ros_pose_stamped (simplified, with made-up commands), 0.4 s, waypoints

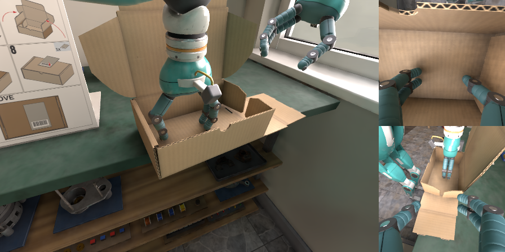R 427 -382 940, -5 70 -71, 97 21 13, 71, tips 0 -50 146, 12 38 147, -12 38 147. L 432 -156 819, 7 -1 -100, 1 100 -1, 78, tips 0 48 145, 12 -46 145, -12 -47 147. Base. Head -27 38. Camera 183 -39 1036, 70 -36 -61, -45 -89 0
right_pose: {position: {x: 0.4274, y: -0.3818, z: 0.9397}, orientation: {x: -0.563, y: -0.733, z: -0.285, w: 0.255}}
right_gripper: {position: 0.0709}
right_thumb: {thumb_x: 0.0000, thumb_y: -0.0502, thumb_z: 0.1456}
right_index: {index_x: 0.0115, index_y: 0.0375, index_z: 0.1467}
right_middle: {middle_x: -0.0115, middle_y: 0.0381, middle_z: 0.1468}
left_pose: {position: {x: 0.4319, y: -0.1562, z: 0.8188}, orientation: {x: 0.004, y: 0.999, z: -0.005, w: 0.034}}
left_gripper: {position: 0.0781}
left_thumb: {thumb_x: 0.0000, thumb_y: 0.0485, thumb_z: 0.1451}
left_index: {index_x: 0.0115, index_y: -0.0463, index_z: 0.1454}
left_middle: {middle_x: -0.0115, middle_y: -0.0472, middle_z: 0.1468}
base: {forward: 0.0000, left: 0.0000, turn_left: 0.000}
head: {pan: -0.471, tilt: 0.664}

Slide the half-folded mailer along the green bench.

right_pose: {position: {x: 0.4365, y: -0.3835, z: 0.9538}, orientation: {x: -0.541, y: -0.787, z: -0.234, w: 0.180}}
right_gripper: {position: 0.0534}
right_thumb: {thumb_x: 0.0000, thumb_y: -0.0374, thumb_z: 0.1456}
right_index: {index_x: 0.0115, index_y: 0.0327, index_z: 0.1462}
right_middle: {middle_x: -0.0115, middle_y: 0.0322, middle_z: 0.1463}
left_pose: {position: {x: 0.4317, y: -0.1542, z: 0.8047}, orientation: {x: 0.003, y: 0.999, z: 0.003, w: 0.033}}
left_gripper: {position: 0.0793}
left_thumb: {thumb_x: 0.0000, thumb_y: 0.0482, thumb_z: 0.1452}
left_index: {index_x: 0.0115, index_y: -0.0476, index_z: 0.1467}
left_middle: {middle_x: -0.0115, middle_y: -0.0481, middle_z: 0.1467}
